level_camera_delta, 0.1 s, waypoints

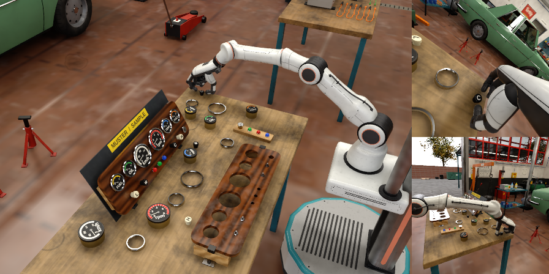R 12 1108 1754, 1 100 0, -92 1 39, 26, tips 24 34 155, 24 100 156, 9 62 106, -14 57 94, -30 56 85. Base. Camera 1114, 2 62 78, 100 -3 0

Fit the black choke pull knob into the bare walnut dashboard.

R501515500500501501499t500500500i500500500m500500501r500500501l501500500 B500500500
